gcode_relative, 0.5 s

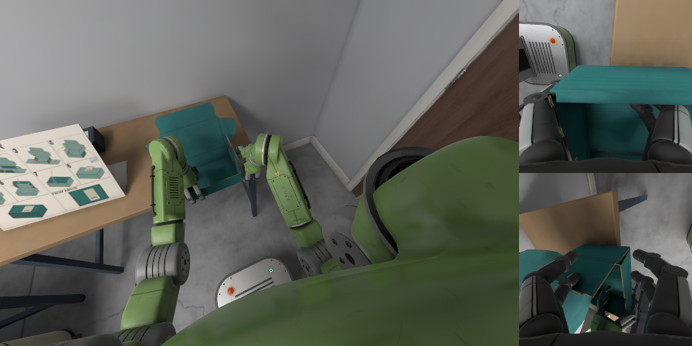R 483 -142 111, 51 13 -85, -86 14 -50, 80, tips 18 -48 147, 18 48 146, -18 48 147, -18 -49 147. L 512 75 17, -1 -3 -100, 100 2 -1, 80, tips 18 48 147, 18 -48 147, -18 -48 147, -18 48 147. Base. Camera 89 -28 695, 49 -21 -85, -41 -91 0

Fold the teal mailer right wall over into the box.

T1 G91 G1 X-14.0 Y50.3 Z-3.2 A-2.3 B-1.6 C4.0 S80.7
T2 G91 G1 X-0.3 Y0.1 Z0.2 A0.0 B0.0 C0.0 S65.0
